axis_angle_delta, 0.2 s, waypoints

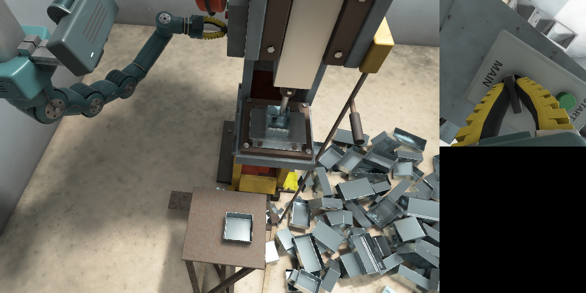R 474 515 403, 98 16 -16, -1 73 68, 11. Camera 557 -499 1109, -5 54 -84, 99 10 1

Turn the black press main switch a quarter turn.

position: 0.1 -0.1 0.0; rotation: 0.97 0.18 -0.16 26.4; gripper: 0.5
